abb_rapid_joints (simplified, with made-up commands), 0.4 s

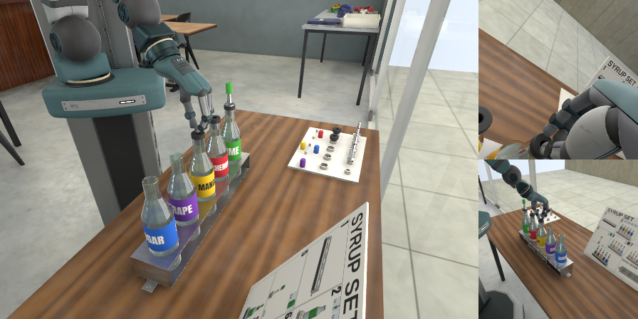R joints -38 3 139 1 0, 376 270 244, 0 0 -100, 78 62 0, 6, tips 15 37 124, 24 57 125, 7 57 125. Torso joints 628. Base. Camera 935 236 506, -82 18 -54, 22 97 -1
MoveAbsJ [-38.4,2.9,139.0,1.3,0.0], v10, fine, tool0;
g_MoveTo 5.7;
Set_thumb [15.3,36.5,124.4];
Set_index [23.9,57.1,125.4];
Set_middle [6.8,57.4,125.2];
Set_torso [628.3];
Set_base [0.0,0.0,0.0];

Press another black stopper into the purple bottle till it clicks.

MoveAbsJ [-41.8,0.7,136.6,5.8,0.1], v80, fine, tool0;
g_MoveTo 35.4;
Set_thumb [15.3,20.5,124.4];
Set_index [23.9,73.1,125.4];
Set_middle [6.9,73.3,125.2];
Set_base [0.2,0.0,0.0];
